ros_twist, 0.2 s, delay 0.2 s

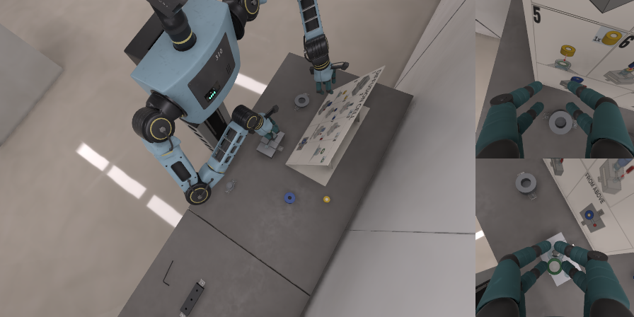R 280 39 138, 20 37 -91, 89 -46 0, 3, tips 19 -12 128, 19 7 127, -19 18 130, -19 -19 130. L 389 321 125, 32 8 -94, 26 -97 0, 36, tips 19 26 131, 19 -26 131, -19 -25 131, -19 26 131. Base. Camera 516 -283 995, -32 15 -94, 83 53 -19

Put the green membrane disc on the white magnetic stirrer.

right_twist: {linear: {x: 0.007, y: 0.009, z: -0.038}, angular: {x: 0.00, y: 0.00, z: 0.00}}
right_gripper: {position: 0.003}
right_thumb: {thumb_x: 0.000, thumb_y: 0.000, thumb_z: 0.000}
right_index: {index_x: 0.000, index_y: 0.000, index_z: 0.000}
right_middle: {middle_x: 0.000, middle_y: 0.000, middle_z: 0.000}
right_ring: {ring_x: 0.000, ring_y: 0.000, ring_z: 0.000}
left_twist: {linear: {x: 0.000, y: 0.000, z: 0.000}, angular: {x: 0.00, y: 0.00, z: 0.00}}
left_gripper: {position: 0.036}
left_thumb: {thumb_x: 0.000, thumb_y: 0.000, thumb_z: 0.000}
left_index: {index_x: 0.000, index_y: 0.000, index_z: 0.000}
left_middle: {middle_x: 0.000, middle_y: 0.000, middle_z: 0.000}
left_ring: {ring_x: 0.000, ring_y: 0.000, ring_z: 0.000}
cmd_vel: {linear: {x: 0.000, y: 0.000}, angular: {z: 0.00}}
